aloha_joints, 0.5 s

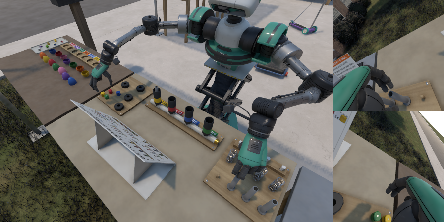R joints 103 55 -91 69 -109 57 -149, 691 -412 105, 0 -2 -100, 97 -22 0, 68, tips 15 6 124, 24 88 126, 6 89 125, -10 40 66, -21 39 60. L joints 91 59 -68 84 58 -74 43, 653 375 142, -1 0 -100, -95 -32 1, 34, tips 15 -22 124, 24 -71 125, 6 -72 125, -10 -40 66, -21 -39 59. Torso joints 180. Base. Camera 991 375 699, -48 -48 -73, -67 74 -3
[1.588, 1.023, -1.193, 1.461, 1.018, -1.297, 0.746, 0.36, 0.015, -0.022, 0.124, 0.024, -0.071, 0.125, 0.006, -0.072, 0.125, -0.010, -0.040, 0.066, -0.021, -0.039, 0.059, 1.793, 0.968, -1.590, 1.196, -1.894, 0.999, -2.596, 0.71, 0.015, 0.006, 0.124, 0.024, 0.088, 0.126, 0.006, 0.089, 0.125, -0.010, 0.040, 0.066, -0.021, 0.039, 0.060, 0.180, 0.000, 0.000, 0.000]

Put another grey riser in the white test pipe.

[1.604, 0.989, -1.212, 1.361, 1.006, -1.268, 0.736, 0.36, 0.015, -0.022, 0.124, 0.024, -0.072, 0.125, 0.006, -0.072, 0.125, -0.010, -0.040, 0.066, -0.021, -0.039, 0.059, 1.794, 0.968, -1.589, 1.196, -1.894, 1.001, -2.597, 0.71, 0.015, 0.006, 0.124, 0.024, 0.089, 0.126, 0.006, 0.089, 0.125, -0.010, 0.041, 0.066, -0.021, 0.039, 0.059, 0.179, 0.000, 0.000, 0.000]
